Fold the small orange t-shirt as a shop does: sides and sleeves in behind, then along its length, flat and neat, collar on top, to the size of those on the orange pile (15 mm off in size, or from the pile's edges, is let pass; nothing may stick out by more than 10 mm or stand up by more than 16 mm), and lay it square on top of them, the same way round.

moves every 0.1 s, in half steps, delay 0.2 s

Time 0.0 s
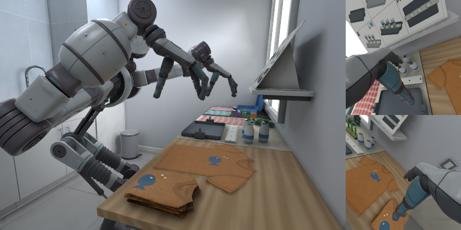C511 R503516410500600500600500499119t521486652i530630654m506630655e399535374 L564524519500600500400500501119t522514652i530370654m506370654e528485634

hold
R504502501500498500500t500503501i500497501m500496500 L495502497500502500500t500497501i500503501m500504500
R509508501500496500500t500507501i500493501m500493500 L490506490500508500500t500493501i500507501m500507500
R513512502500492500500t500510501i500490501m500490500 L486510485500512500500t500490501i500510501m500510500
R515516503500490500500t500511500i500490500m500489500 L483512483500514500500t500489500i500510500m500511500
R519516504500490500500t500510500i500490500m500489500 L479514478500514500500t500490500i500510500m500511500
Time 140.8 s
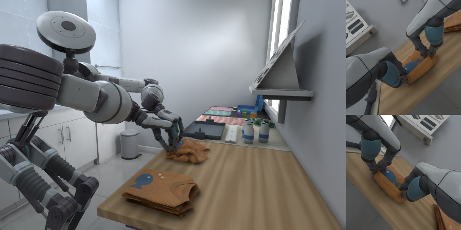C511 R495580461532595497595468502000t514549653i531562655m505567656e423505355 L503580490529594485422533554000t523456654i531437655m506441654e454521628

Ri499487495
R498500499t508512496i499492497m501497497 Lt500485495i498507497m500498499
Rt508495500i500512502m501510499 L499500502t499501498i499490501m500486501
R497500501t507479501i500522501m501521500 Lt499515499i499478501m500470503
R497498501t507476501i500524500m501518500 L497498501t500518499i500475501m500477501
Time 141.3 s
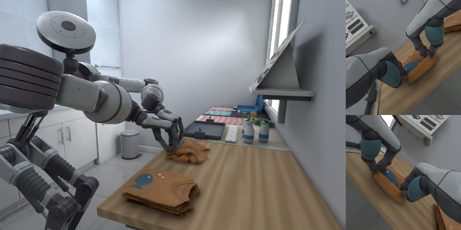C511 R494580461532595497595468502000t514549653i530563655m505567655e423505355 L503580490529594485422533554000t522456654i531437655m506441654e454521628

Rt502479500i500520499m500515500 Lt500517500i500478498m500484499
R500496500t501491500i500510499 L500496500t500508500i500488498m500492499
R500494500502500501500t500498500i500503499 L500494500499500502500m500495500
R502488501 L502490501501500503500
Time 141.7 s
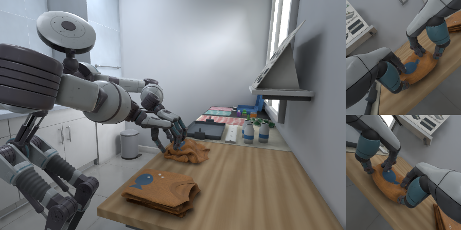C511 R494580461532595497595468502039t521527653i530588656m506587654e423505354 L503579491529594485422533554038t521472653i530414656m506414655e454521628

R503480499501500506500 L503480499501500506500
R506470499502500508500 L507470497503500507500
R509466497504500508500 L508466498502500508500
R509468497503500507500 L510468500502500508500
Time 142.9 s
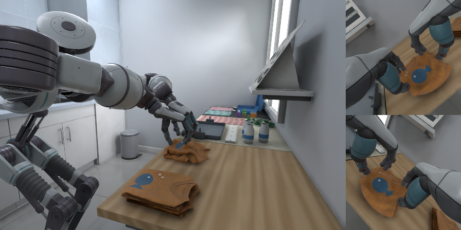C511 R505571459515599502599485498045t522525653i530590655m506590654e422496355 L514571490512599490416515552046t521475653i530409655m506409655e460510622

R542508488503504509500 L542506495503496509500
R537514489503502507500 L535514495501498506500
R530522492502500504500 L530524499501500503500
R526530494502500504500 L526530498502500504500
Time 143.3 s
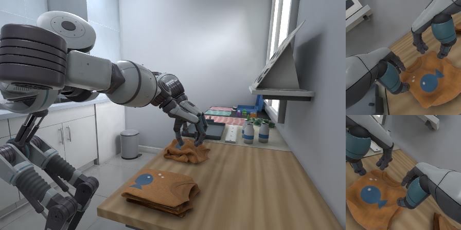C511 R517572456506600505600494494045t522525653i530590655m506590654e426495358 L525571489502600492413506550046t521475653i530409655m506409655e464508616

R519532494501500503500 L518532498502500504500
R512532496501500503500 L514532497501500503500e507508490
R507528497 L507528500501500503500
R503524499502500501500 L503522499
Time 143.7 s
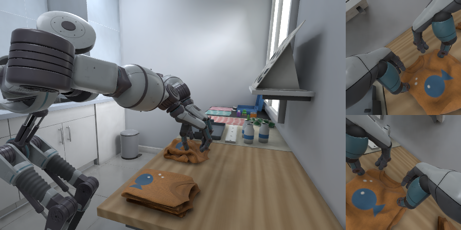C511 R522578454503600506600498494045t522525653i530590655m506590654e428497360 L531577488499600493413502550046t521475653i530409655m506409655e466510613

R500520500 L500520500
R500520500 L498520499
R500514500 L500516500
R500508500 L500508500
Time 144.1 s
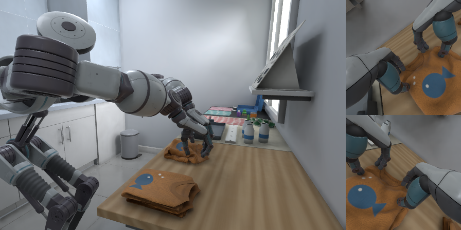C511 R523583454502600507600499494045t522525653i530590655m506590654e429499361 L532583488498600494413501550046t521475653i530409655m506409655e467512612

hold
hold
hold
R500504500 L500504500t500499500
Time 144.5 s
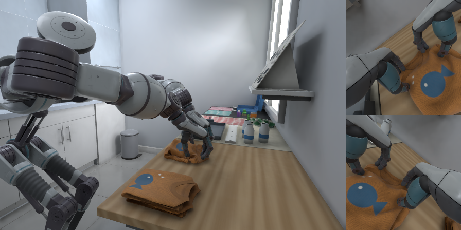C511 R523585454502600507600499494045t522525653i530590655m506590654e430500361 L531585488498600494413501550046t521475653i530409655m506409655e467513612

R500508500 L500508500
R500512500 L500510500
R500512500 L502510501
R500512500
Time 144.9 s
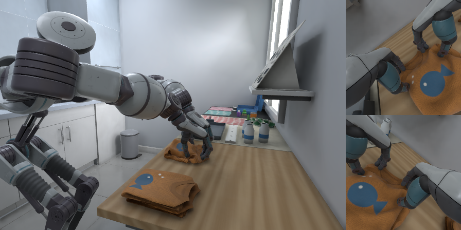C511 R523585454502600507600499494044t522526653i530590655m506590654e430500361 L531585488498600494413501550045t521474653i530409655m506409655e467514612

Rt499499500
hold
Rt500498500 Lt499501500
Rt500498500
hold
R501510498t500500501i500498500m500498500 Lt499499500i500502500m500502500
R502510497501500506500t500503500i500495500m500495500e502508501 L501506498501500503500t500496500i500505500m500505500
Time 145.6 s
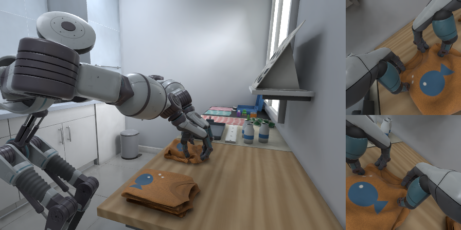C511 R523586454501600507600499494044t521526653i530590655m506590654e430501361 L531586488497600494413501550045t522474653i530409655m506409655e467514612

R504510498502500511500t500504500i500495500 L501506498501500506500m500505500
Rt500504500i500495500m500495500 L503506499t500496500i500505500m500505500
R503506499502500501500i500494500m500495500 L503506499501500503500t500496500i500505500m500505500
Rt500500501m500495500 Li500505500m500505500
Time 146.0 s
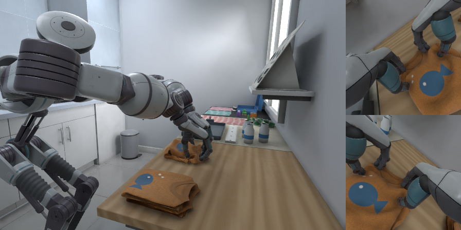C511 R523586454496600508600505494038t521527653i530586655m506586654e431501362 L531586488495600494413498549038t521472653i530413655m506414655e467514611

Rt500499500i500494500m500495500 Lt500496500i500505500m500505500
Ri500494500m500495500 Lt500495500i500505500m500506500
Ri500494500m500495500 Li500505500m500506500
Ri500494500m500495500 Lt500495500i500506500m500506500
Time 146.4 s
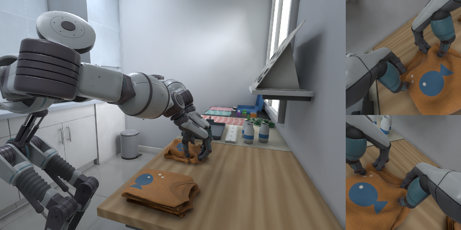C511 R523586454495600509600505494032t521527653i530579655m506580654e431501362 L531586488494600495413498550030t521470653i530419655m506420655e467513610

Ri500494500m500495500 Lt500494500i500506500m500506500
Ri500494500m500495500 Lt500494500i500506500m500506500
Ri500494500m500495500 Lt500493500i500506500m500507500
Ri500494500m500495500 Lt500497499i500506499m500507499
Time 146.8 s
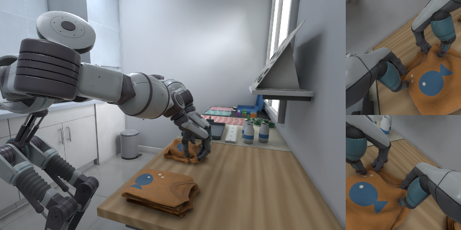C511 R523586454496600509600505494025t521527653i530572655m506574655e431501362 L531586488494600494413498550021t522467654i530425655m506426655e467513610

Ri500493499m500495500 Li500507499m500507499
Ri500493499m500494500 Li500506500m500507499
Rm500494500 Li500505500m500507499
Rm500494499 Li500506500m500506499
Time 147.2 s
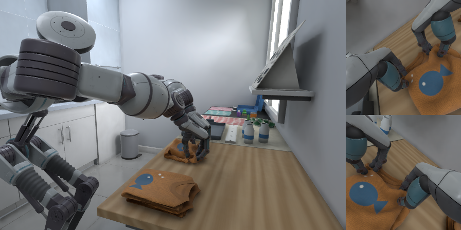C511 R523586454496600509600505494019t521527653i530564655m506568655e431501362 L531586488494600494413498550013t522466654i530432655m506433655e467513610

Rt500509499i500496498m500498498 Lt500492499i500505498m500503498
Rt502523496i499488495m501495497 Lt501479495i499513495m501507496
Rt503535490i498481491m501491495 Lt503467489i499519491m501511494
Rt503533489i498481491m501490495 Lt503466487i499520490m501511494
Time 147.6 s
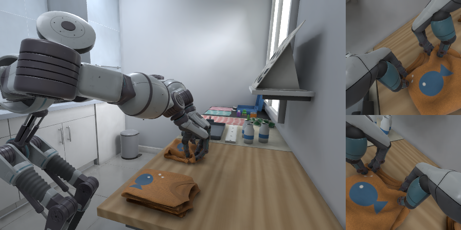C511 R523586454496600509600505494011t521529653i530559653m506562654e431501362 L531586488494600494413498550007t522464653i530437654m505437655e467513610

Rt503530489m500491496 Li499520490m501510495
Rt503531489 Lt503468488i499521491
Rt503532489m501492497 Li498521490
Rt503533488 Lt503468487i498522490
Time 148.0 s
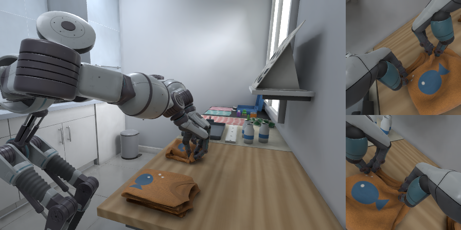C511 R523586454496600509600505494000t522537652i530556653m506557652e431501362 L531586488494600494413498550000t523458652i530439654m505442652e467513610

Lt503466486m501508496
Rt503533488
Li499522489
hold
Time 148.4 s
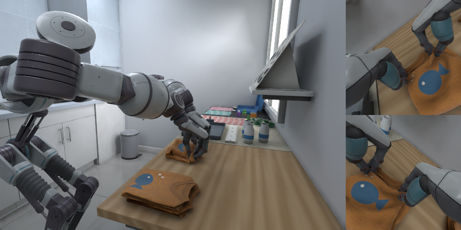C511 R523586454496600509600505494000t522538652i530557653m508558653e430501362 L531586488494600494413498550000t522458653i529440654m505443652e467513610

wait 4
R500498500 L501500503
R500490500499500497500 L501492503499500497500
R500480500498500496500 L501482503
R497472501497500493500 L499472502499500497500e497484505
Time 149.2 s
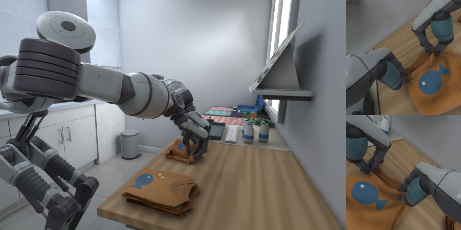C511 R523585454496600509600505494000t522538653i530557653m508558653e430501362 L531585488494600494413498550000t522458653i530439654m505444652e467513610

R493464503497500491500 L496464502498500492500e494480508
R491460503496500488500 L492462502498500489500
R489458502496500488500 L491460503496500488500
R488458504495500487500e486490488 L491458503495500487500
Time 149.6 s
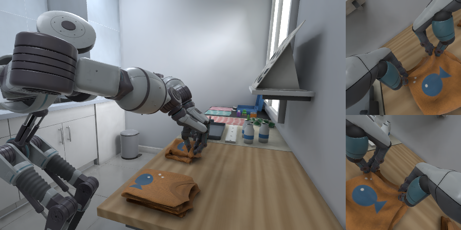C511 R522579454502600507600499494000t522538653i530557653m508558653e429498361 L531579488499600493413503550000t522458653i530439654m505444652e466511612

R485460504495500487500 L489460505495500487500
R485464504496500488500 L488464504496500488500
R485466504496500488500 L488464504498500489500e489486516
R485470504496500488500 L486470503498500489500e490488515
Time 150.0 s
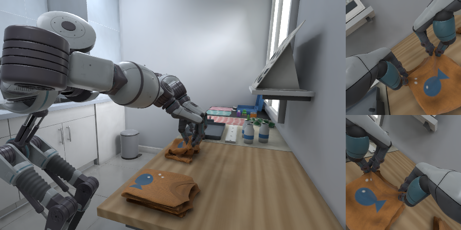C511 R520570455512599503599489494000t522538653i530557653m508558653e426495359 L529570489509599490414513549000t522458653i530439654m505444652e464509617

R488476504497500491500 L489476502498500492500
R491484503499500494500 L493484503499500494500
L498490503
R498498499498500499500
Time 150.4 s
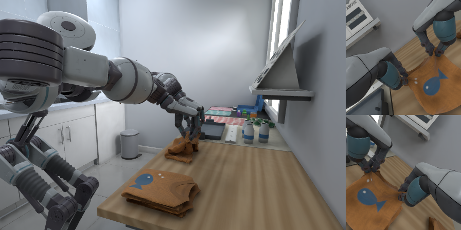C511 R517564456520598501598480494000t522538653i530557653m508558653e424493357 L527564489516598488415519549000t522457653i530439654m505444652e461508620

L500500500
R500500500
hold
hold
hold
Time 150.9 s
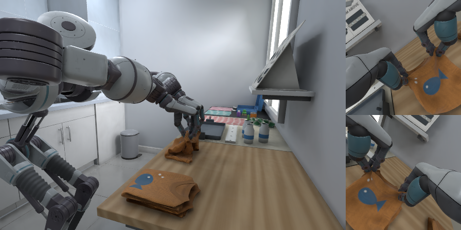C511 R517563456521598501598479494000t522538653i530557653m508558653e424492357 L527563490516598488415520549000t522457653i530439654m505444652e461507620

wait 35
R496492502 L494492501498500499500
R491484503499500497500 L491484503498500496500
R485478504499500494500 L485478504499500494500
R481474506497500493500 L482474505499500494500
R481470506497500493500 L481470504497500493500
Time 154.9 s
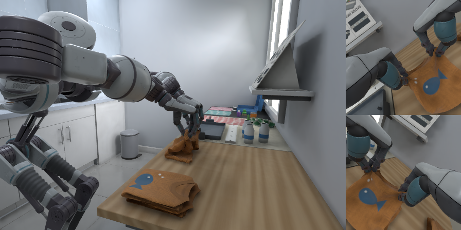C511 R516561456522598501597478494000t522538653i530557653m508558653e424491357 L525561490518598487415522549000t522457653i530439654m505444652e460507621

R478468507497500493500 L481468506498500492500e488486514
R475464507497500493500e492490497 L478464507498500492500
R475458507497500491500 L477458506497500491500
R473458508497500491500 L474456506497500491500
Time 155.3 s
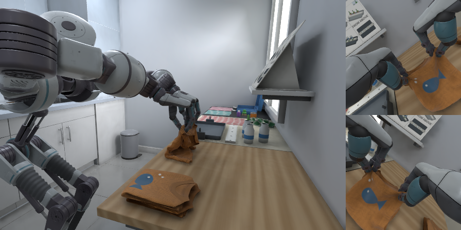C511 R512555457527596499596473494000t522538653i530557653m508558653e422489356 L522555491523596486417527548000t522457653i530439654m505444652e458506624

R473454508497500491500 L473452508497500491500
R473450508495500489500 L473450508498500489500
R472448510495500489500 L471448507498500489500e485480514
R471446507497500491500 L471448507497500491500e484478516
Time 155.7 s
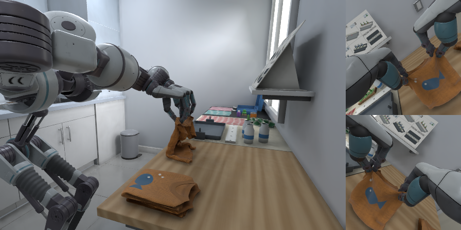C511 R506545459534594497594466495000t522538652i530557653m508558653e420485355 L516545493530594484419534548000t522457653i530439654m505444652e455504628

R471446507497500491500 L473446508497500491500e483480517
R473446508497500491500 L474446506497500491500e485484514
R473444508497500491500 L474444506497500491500e486484513
R474444506497500491500 L474446506497500491500e488484514
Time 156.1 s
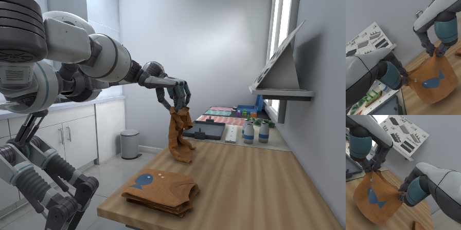C511 R501533460542591495591458496000t522538652i530557653m508558653e417480355 L511533494538591482422542547000t522457653i530439654m505444652e451500631

R474446506497500491500 L474448506498500489500e486480510
R477448506497500491500 L475446505498500492500
R477452506497500493500e490480500 L477450506497500493500
R479452505497500493500 L479452505497500493500
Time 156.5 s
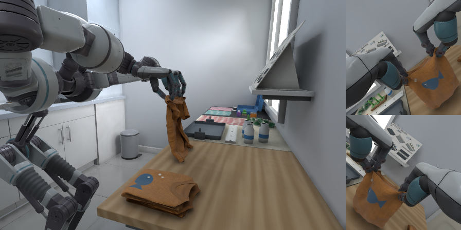C511 R495522462548587493587452497000t522538652i530557653m508558653e414474355 L505522495545587480425549546000t522457653i530439654m505444652e448496634

R482456505 L482456505499500494500
R485458504498500496500 L483458503499500494500
R485460504498500496500 L486462503
R485466504499500494500 L486466503498500496500
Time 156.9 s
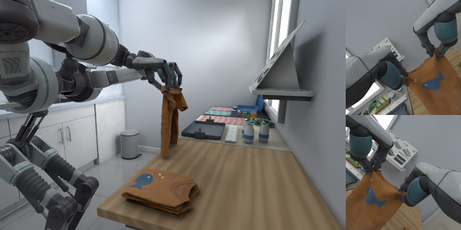C511 R491512463552585492585448498000t522538652i530557653m508558653e412469355 L501511496548585478428553545000t522457653i530439654m505444652e446493636

R488470504499500494500 L488470504499500494500
R489476502e494494501 L491476503e495484504
R492480502498500499500 L493480500
R496490499 L496488499
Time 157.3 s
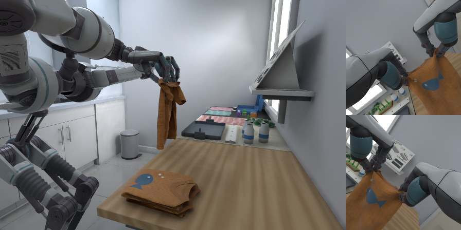C511 R488504463555583491583445498000t522538652i530557653m508558653e410465356 L498504497551583478430555544000t522457653i530439654m505444652e445491636

R500496500
hold
L500502500498500499500
hold
